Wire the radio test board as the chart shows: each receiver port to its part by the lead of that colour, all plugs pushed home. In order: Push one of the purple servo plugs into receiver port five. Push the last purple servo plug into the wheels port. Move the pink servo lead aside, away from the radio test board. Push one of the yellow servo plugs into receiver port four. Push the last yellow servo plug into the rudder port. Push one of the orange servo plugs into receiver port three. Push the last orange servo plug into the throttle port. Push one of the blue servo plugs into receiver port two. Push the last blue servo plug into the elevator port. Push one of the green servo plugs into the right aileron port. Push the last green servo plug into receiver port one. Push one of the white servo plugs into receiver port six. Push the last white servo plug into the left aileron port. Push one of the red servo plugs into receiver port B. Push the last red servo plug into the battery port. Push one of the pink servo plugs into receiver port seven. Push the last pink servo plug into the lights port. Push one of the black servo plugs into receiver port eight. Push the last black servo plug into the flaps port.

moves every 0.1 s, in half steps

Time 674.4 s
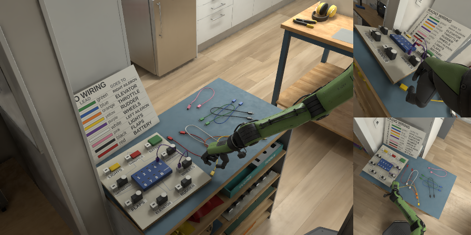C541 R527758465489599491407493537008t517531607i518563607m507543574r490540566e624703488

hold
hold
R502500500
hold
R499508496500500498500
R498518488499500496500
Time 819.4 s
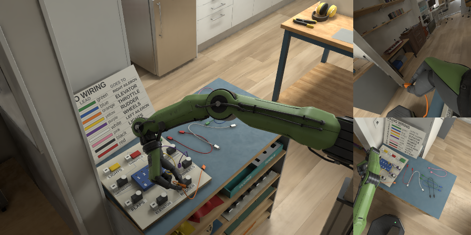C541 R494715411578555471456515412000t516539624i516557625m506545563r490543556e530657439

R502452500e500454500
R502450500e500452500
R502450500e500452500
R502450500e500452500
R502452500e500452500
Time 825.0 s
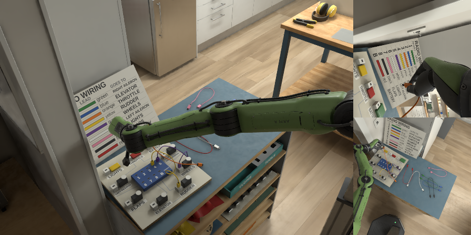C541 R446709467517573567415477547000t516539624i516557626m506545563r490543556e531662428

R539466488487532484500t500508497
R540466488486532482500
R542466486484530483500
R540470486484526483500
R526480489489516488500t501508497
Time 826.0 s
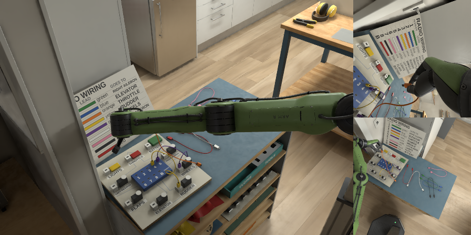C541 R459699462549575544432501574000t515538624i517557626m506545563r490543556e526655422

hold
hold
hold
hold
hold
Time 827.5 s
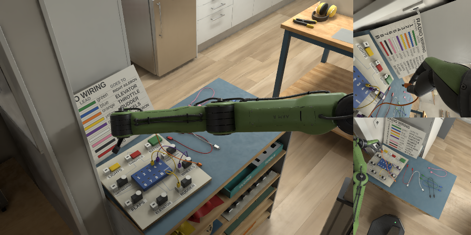C541 R459699462549575544432501574000t516538624i516557626m506545563r490543556e526655422

R500524500e500524500
R500536500e500536500
R500544500e500542498
R500552500e500546498
R500550500e500546498
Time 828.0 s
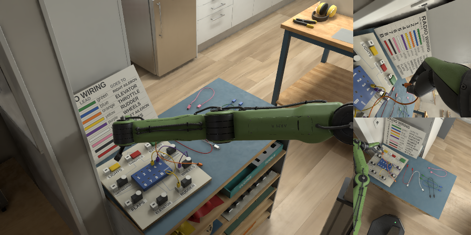C541 R459709462549575544432501574000t516538624i516557625m506545563r490543556e526664422

R500544498e500544500
R500542498e500544500
R500546500e500546500
R500546500e500546500
R500546500e500546500
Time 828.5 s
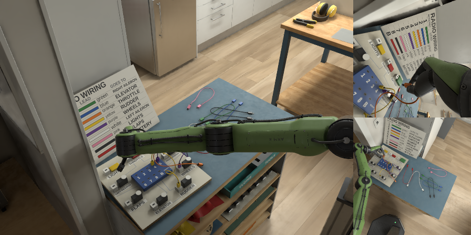C541 R459720462549575544432501574000t516538624i516557625m506545563r490543556e526677422

R500544500e500544500
R500544500e500544500
R500542498e500544500
R500546498e500546500
R500546500e500546500
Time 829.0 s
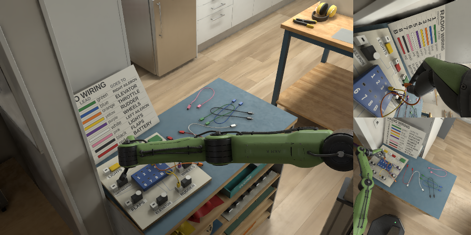C541 R459731462549575544432501574000t516538624i516557625m506545563r490543556e526688422

R500548500e500546500
R500544500e500544500
R500544500e500544500
R500538500e500542500
R500530500e498538502
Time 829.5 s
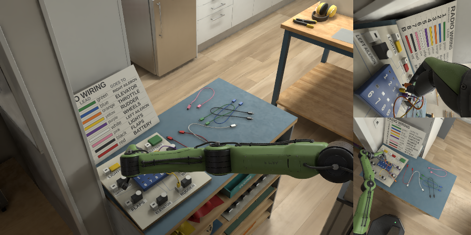C541 R459744462549575544432501574000t516538624i516557625m506545563r490543556e526700422

R500518500e498524502
hold
hold
hold
Rt500508498
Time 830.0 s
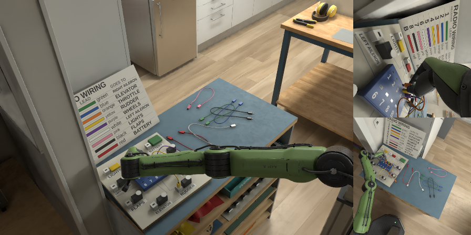C541 R459746462549575544432501574000t516538624i516557625m506545563r490543556e526703422

hold
hold
hold
hold
hold
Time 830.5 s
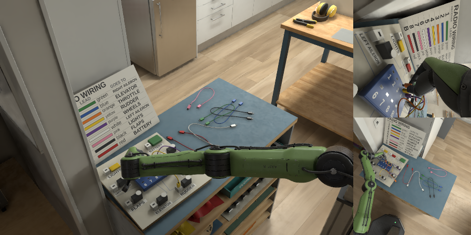C541 R459747462549575544432501574000t515538624i516557625m506545563r490543556e526703422

hold
hold
hold
hold
hold
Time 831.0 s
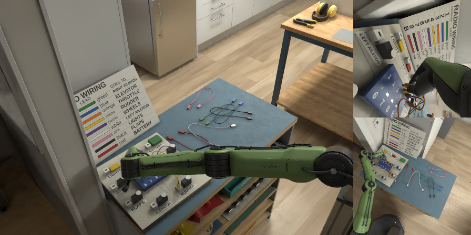C541 R459747462549575544432501574000t515538624i516557625m506545563r490543556e526703422

hold
hold
hold
hold
hold
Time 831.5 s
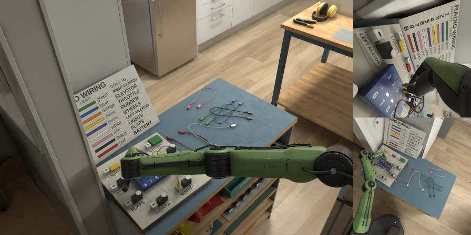C541 R459747462549575544432501574000t515538624i516557625m506545563r490543556e526703422

hold
hold
hold
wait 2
R502502500
R502504502
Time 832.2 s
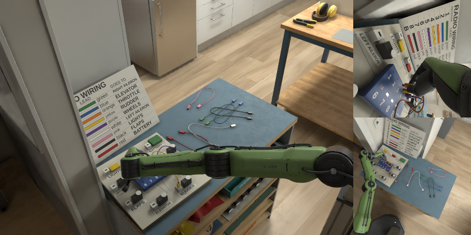C541 R459747462549575544432501574000t515538624i516557625m506545563r490543556e526703422

R500506502
R500504502
R500504500
R500504500
R500504502
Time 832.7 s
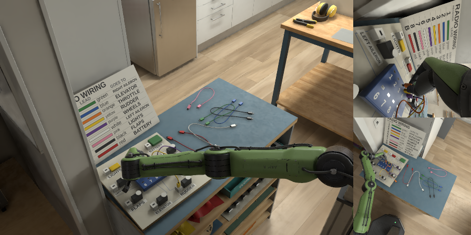C541 R459748463549575544432501574000t515538624i516557625m506545563r490543556e526704422

R502504502
R502504502
R502504502
R500504502
R500504502
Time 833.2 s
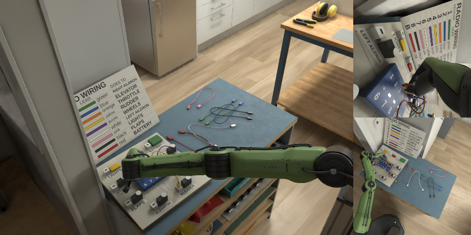C541 R459749463549575544432501574000t515538624i516557625m506545563r490543556e526704422

hold
R500504502
R500504500
hold
hold
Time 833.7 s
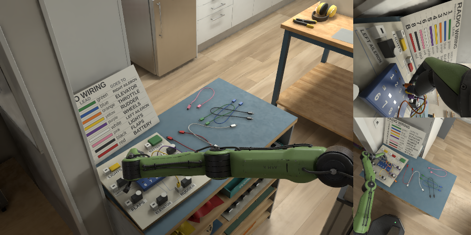C541 R459750464549575544432501574000t515538624i516557625m506545563r490543556e526704422

R500502500t502511497i502491497
Rt502512496i502489496
Rt503516494i503484494
R500506500t504524489i504476489
R500510498t504529486i505471485
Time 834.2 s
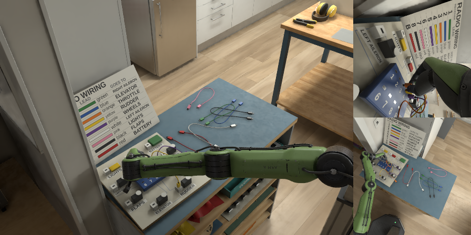C541 R459750464549575544432501574000t515540624i517557625m506545563r490543556e526704422

R502512498i505471485
R502514498t505527486
R502518498
R501518496
R501516496
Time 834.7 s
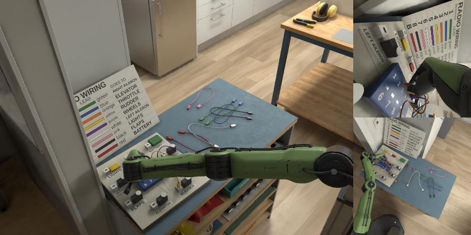C541 R460752463549575544432500574000t515541623i516557625m506545563r490543556e526705422

hold
hold
R498500500500500500500
hold
R500502500
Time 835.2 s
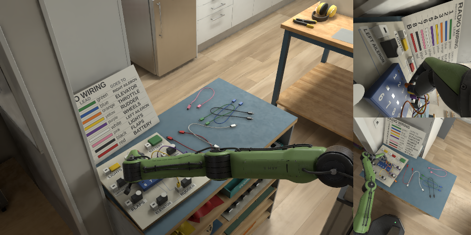C541 R459752463548575545432500574000t515540623i516557625m506545563r490543556e526705422

hold
R500500500
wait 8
Rt503517493i503481492
Rt500503499i500497499
Rt500499500i500501500
Rt500498500i500502500
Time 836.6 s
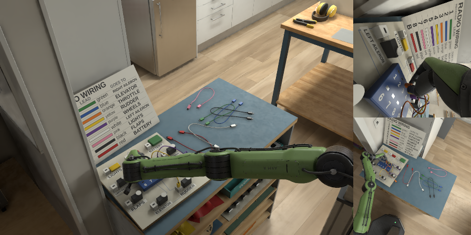C541 R459752463549575545432500574000t515538624i516558626m506545563r490543556e526705422

hold
hold
R500498500
R502494498
R499486494
R494470491
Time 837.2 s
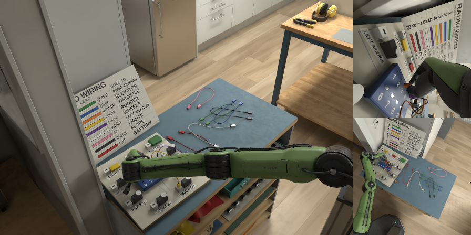C541 R459751463549575545432500574000t515537624i516559626m506545563r490543556e526705422

R489454488498498502500
R485442485497496505500t500499500m500500502r500499502
R485448485497496505500t500498500m500498504r500499505
R492470489m500498508r500499505
R497490494500498502500m500499504r500499505
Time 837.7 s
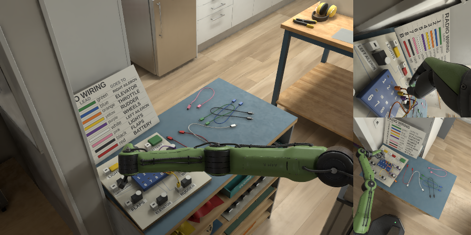C541 R456739459545577544430499572001t515536624i516559625m507543569r490542561e525701423

Rm500500502r500499505
R500500502500500500500m500500502r500499504
Rr500499503
hold
Rm500500502
Rm500500502
Rt500496501i499505501
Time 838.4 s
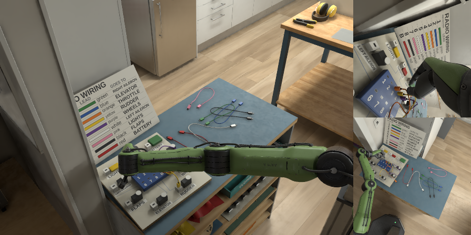C541 R456739460545577545430499572001t515535624i516559625m507543573r490540566e525701423

Rt500484504i498519503
Rt500468502i499534501m500500501
Rt501463499i499538497
Rt501468496i501528495
hold
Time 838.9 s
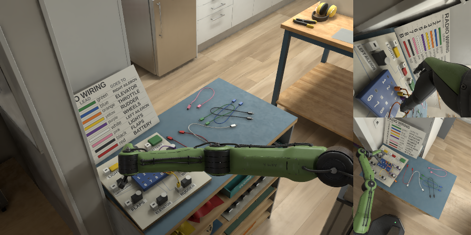C541 R456739460545577545430499572065t515493624i515603624m507543574r490540566e525701423

Rt500491498
hold
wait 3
B499500498
B496500488
B490500472
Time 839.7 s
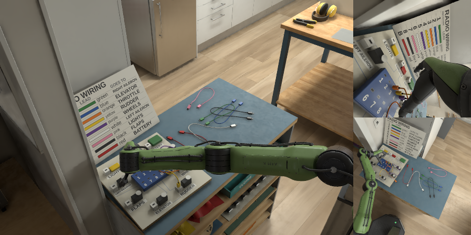C541 R458739465546577544432499573072t515488623i515606623m507543574r490540566e526701425

R503500506 B484501455
R504498509 B479501444
R503498507 B477501439
R502498502 B476501438
B477501439
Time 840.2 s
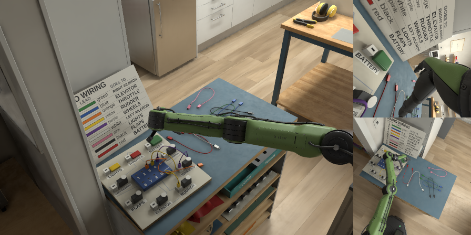C541 R489739514555577532450499587072t515488623i515606623m507543574r490540566e544701457

B480501447
R500500498 B486500460
B492500477
R494500491
R494498491
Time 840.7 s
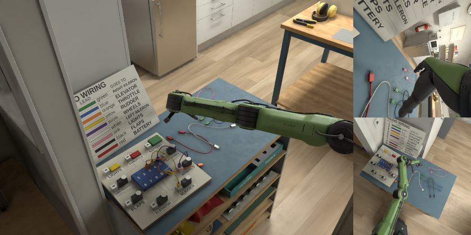C541 R505739532557578527458499591072t515488623i515606623m507543574r490540566e558701474

hold
R502500500
hold
hold
hold
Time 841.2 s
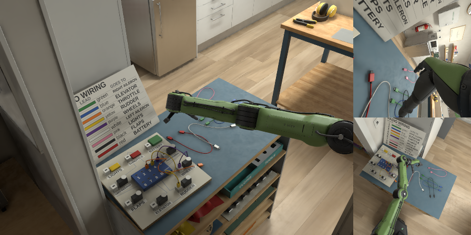C541 R505739533557577527459499591072t515488623i515606623m507543574r490540566e558701474

hold
hold
hold
hold
R500498500
R500492500e500492500
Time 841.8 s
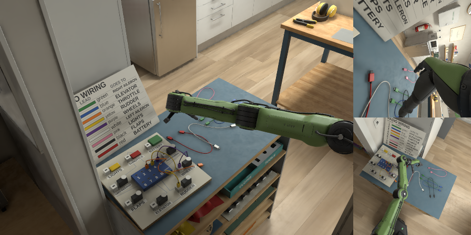C541 R505739533557577527459499591072t515488623i515606623m507543574r490540566e558701475

R500480500e500480500
R502468500e500468500
R502458500e500460500
R500450500e500454502
R500444498e500452502
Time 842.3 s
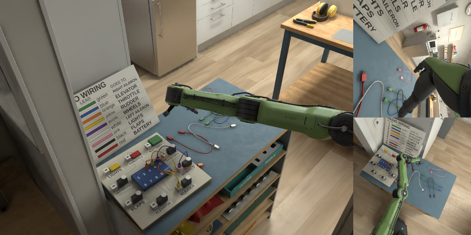C541 R505729533557577527459499591072t515488623i515606623m507543574r490540566e558693475

R500446498e500454502
R502456500e500458500
R502458500e500458500
R500458500e500456500
R500454500e500456500
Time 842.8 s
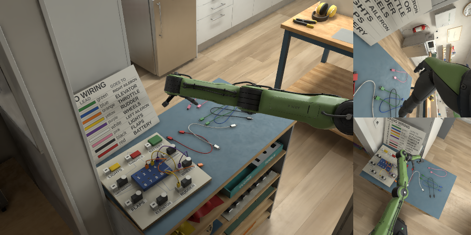C541 R505717533557577527459499591072t515488623i515606623m507543574r490540566e559681475

R500458500e500458500
R500460498e500460500
R500462498e500460500
R502458500e500458500
R502456500e500456500
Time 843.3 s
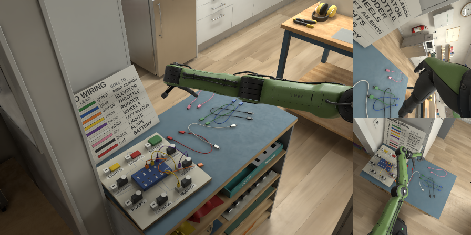C541 R505707533558577527459499591072t515488623i515606623m507543574r490540566e558670475

R502456500e500456500
R500454500e500456500
R500456500e500458500
R500458500e500458500
R500460498e500458500
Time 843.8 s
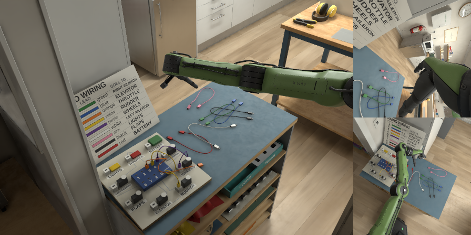C541 R505696533557577527459499591072t515488623i515606623m507543574r490540566e558659475

R500458498e500456500
R502460500e500458500
R502468500e500462498
R500480500e500474498
hold
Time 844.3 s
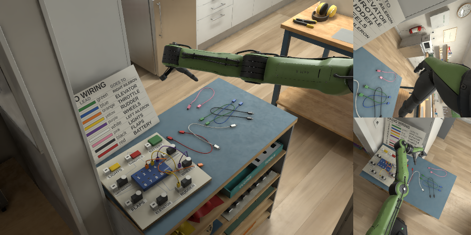C541 R505688533557577527459499591072t515488623i515606623m507543574r490540566e558649475

hold
hold
hold
hold
hold
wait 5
